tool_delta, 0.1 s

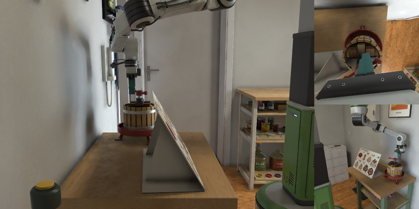R -125 172 1403, 0 100 0, -12 0 99, 0. Base. Camera 410, 0 17 99, 100 1 0

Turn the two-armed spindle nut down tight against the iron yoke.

R464521501500500500501
